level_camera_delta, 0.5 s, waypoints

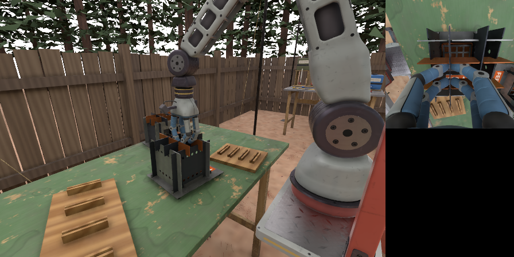R -32 250 615, -2 100 0, -68 -1 73, 0, tips 19 -7 146, 18 9 147, -18 8 146, -18 -8 146. Camera 414, -1 32 95, 100 2 0

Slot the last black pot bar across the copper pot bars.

R500470500500501499519t500491500i500507500m500509500r500492501
